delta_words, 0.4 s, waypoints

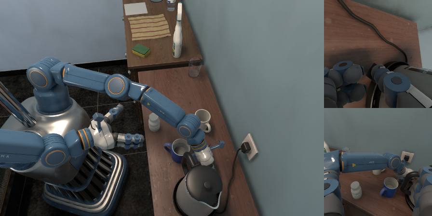R -110 585 339, 84 23 50, 51 0 -86, 115, tips 0 -72 116, 15 70 117, -15 70 117. L 203 843 280, 46 72 -52, 4 -60 -80, 7, tips 0 2 115, 15 -28 95, -15 -28 96. Camera 899, 0 82 57, 100 0 0

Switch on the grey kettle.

R right 2 down 1 near 1 tipaway 0 L left 1 up 6 tipaway 1 close 1t500499500i500500500m500501501
